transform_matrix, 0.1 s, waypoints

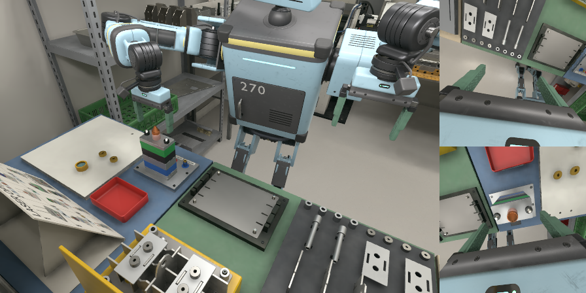R 405 -269 206, 0 0 -100, -10 -100 0, 110. L 371 290 343, 0 0 -100, 0 -100 0, 110. Base. Camera 950 191 648, -73 -31 -61, -42 91 3
right matrix: 0.995 -0.098 0.001 0.405 -0.098 -0.995 -0.001 -0.269 0.001 0.001 -1.000 0.206; gripper: 0.110
left matrix: 1.000 0.001 0.003 0.371 0.001 -1.000 -0.002 0.290 0.003 0.002 -1.000 0.343; gripper: 0.110
base: 0.000 0.000 0.000

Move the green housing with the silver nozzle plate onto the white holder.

right matrix: 0.994 -0.110 0.002 0.405 -0.110 -0.994 0.002 -0.269 0.002 -0.002 -1.000 0.204
left matrix: 1.000 0.002 0.001 0.371 0.002 -1.000 0.000 0.290 0.001 0.000 -1.000 0.342
